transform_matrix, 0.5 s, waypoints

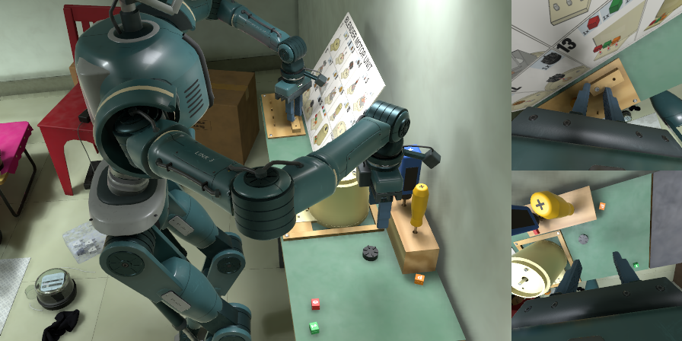R 468 -277 983, 0 0 -100, -2 -100 0, 58. L 381 304 837, 0 1 -100, -72 -69 -1, 25. Base. Camera 217 -1039 1734, 2 78 -63, 99 -8 -7
right matrix: 1.000 -0.021 0.003 0.468 -0.021 -1.000 0.001 -0.277 0.003 -0.001 -1.000 0.983; gripper: 0.058
left matrix: 0.692 -0.722 0.003 0.381 -0.722 -0.692 0.013 0.304 -0.007 -0.011 -1.000 0.837; gripper: 0.025
base: 0.000 0.000 0.000

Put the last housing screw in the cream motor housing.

left matrix: 0.692 -0.722 0.004 0.381 -0.722 -0.692 0.013 0.305 -0.006 -0.012 -1.000 0.829
